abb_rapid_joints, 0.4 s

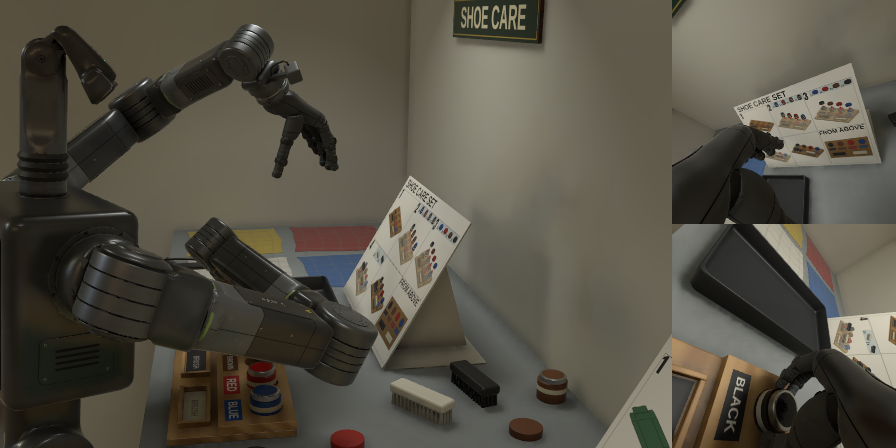R joints 70 8 -77 114 31 -97 46, 412 78 47, 16 -20 -97, 77 64 0, 46, tips 16 14 125, 24 76 125, 6 75 126, -10 43 56, -22 42 51. L joints 122 18 -76 92 81 -101 72, 481 14 353, 0 0 -100, -100 0 0, 96, tips 15 12 123, 21 -106 124, 4 -106 125, -13 -107 122, -28 -104 102. Torso joints 233. Base. Camera -312 -1056 602, 61 75 -25, 78 -63 0
T_ROB_R: MoveAbsJ [70.5,8.1,-77.0,113.6,31.0,-96.7,46.4], vmax, fine, tool0;
T_ROB_R: g_MoveTo 46.4;
T_ROB_R: Set_thumb [15.8,13.9,124.6];
T_ROB_R: Set_index [24.4,75.7,125.4];
T_ROB_R: Set_middle [6.3,75.0,125.8];
T_ROB_R: Set_ring [-10.1,43.2,55.9];
T_ROB_R: Set_little [-22.1,42.4,50.8];
T_ROB_L: MoveAbsJ [122.4,17.8,-75.8,91.7,80.6,-101.3,71.8], vmax, fine, tool0;
T_ROB_L: g_MoveTo 96.0;
T_ROB_L: Set_thumb [15.1,12.0,123.1];
T_ROB_L: Set_index [21.1,-105.7,124.2];
T_ROB_L: Set_middle [4.0,-106.2,125.3];
T_ROB_L: Set_ring [-12.5,-106.9,121.6];
T_ROB_L: Set_little [-28.1,-104.4,102.2];
Set_torso [233.4];
Set_base [0.0,0.0,0.0];

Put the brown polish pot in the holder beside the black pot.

T_ROB_R: g_MoveTo 67.1;
T_ROB_R: Set_thumb [14.8,5.4,124.7];
T_ROB_R: Set_index [23.4,86.9,125.4];
T_ROB_R: Set_middle [6.3,88.0,125.8];
T_ROB_R: Set_ring [-10.0,40.6,63.5];
T_ROB_R: Set_little [-21.8,39.9,55.4];
Set_base [0.0,0.2,0.0];
